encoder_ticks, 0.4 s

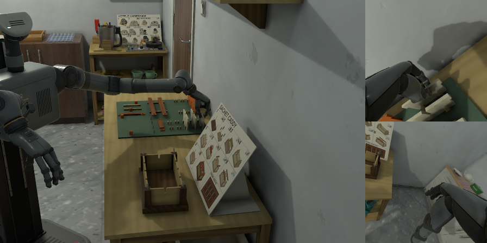R joints 25 65 5 124 62 -98 35, 535 -335 273, 0 0 -100, 100 0 0, 96, tips 17 -13 122, 29 106 123, 6 107 125, -18 107 121. L joints 6 66 8 76 48 -63 27, 519 710 75, 1 0 -100, -78 -63 -1, 1, tips 17 -38 124, 24 -56 125, 6 -56 125, -13 -40 65. Torso joints 540. Base. Camera 1363 -1011 879, -45 80 -40, 87 49 2
2335,2789,2101,3460,2756,936,2449,96,17,-13,122,29,106,123,6,107,125,-18,107,121,2113,2803,2141,2911,2590,1332,2360,1,17,-38,124,24,-56,125,6,-56,125,-13,-40,65,540,0,0,2048

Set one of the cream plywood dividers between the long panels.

2333,2789,2103,3461,2755,937,2449,96,17,-13,122,29,106,124,6,107,125,-18,107,121,2113,2826,2146,2922,2609,1315,2364,0,19,-52,119,23,-49,122,6,-49,122,-13,-40,61,540,0,0,2048
